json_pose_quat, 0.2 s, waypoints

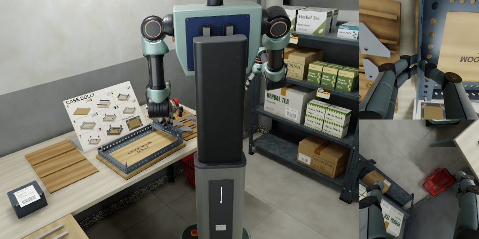R 514 -301 221, 0 0 -100, 0 100 0, 126, tips 0 -75 146, 12 74 147, -12 74 147. L 348 245 84, 0 0 -100, -68 73 0, 0, tips 0 7 145, 12 -5 146, -12 -5 146. Base. Camera -1157 120 895, 89 3 -46, 0 -100 -6
{"right": {"position": [0.514, -0.301, 0.221], "rotation": [0.001, 0.000, -1.000, 0.000], "gripper": 0.126, "thumb": [0.000, -0.075, 0.146], "index": [0.012, 0.074, 0.147], "middle": [-0.012, 0.074, 0.147]}, "left": {"position": [0.348, 0.245, 0.084], "rotation": [0.002, -0.368, 0.930, 0.001], "gripper": 0.000, "thumb": [0.000, 0.007, 0.145], "index": [0.012, -0.005, 0.146], "middle": [-0.012, -0.005, 0.146]}, "base": [0.000, 0.000, 0.000]}

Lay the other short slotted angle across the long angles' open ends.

{"left": {"position": [0.348, 0.245, 0.079], "thumb": [0.000, -0.013, 0.133], "index": [0.012, 0.011, 0.138], "middle": [-0.012, 0.011, 0.138]}, "base": [0.000, 0.001, 0.000]}
